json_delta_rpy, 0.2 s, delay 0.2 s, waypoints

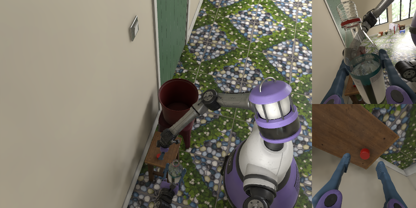R 565 -107 425, 21 6 -98, -29 96 0, 70. L 421 77 682, -3 -100 0, -100 3 0, 75. Camera 273 665 2177, 20 -52 -83, -95 -31 -4

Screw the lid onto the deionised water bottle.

{"right": {"position": {"x": 4.8, "y": 1.5, "z": -15.0}, "rotation": {"roll": -0.3, "pitch": 0.0, "yaw": -0.1}}, "left": {"position": {"x": 0.2, "y": -0.2, "z": 0.8}, "rotation": {"roll": 0.0, "pitch": -0.2, "yaw": -0.1}, "grip": 0.66}}
